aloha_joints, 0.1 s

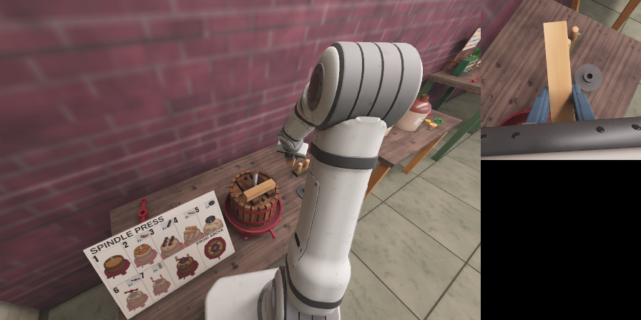R joints 14 17 123 -56 16 70, 560 -178 293, 42 -35 -84, -57 -82 5, 30. Torso joints 537. Base. Camera 5 137 833, 72 -11 -69, -15 -99 0
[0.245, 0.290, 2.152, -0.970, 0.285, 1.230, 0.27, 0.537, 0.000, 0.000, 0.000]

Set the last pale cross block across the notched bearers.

[0.116, 0.301, 2.136, -0.893, 0.388, 1.382, 0.00, 0.537, 0.000, 0.000, -0.001]
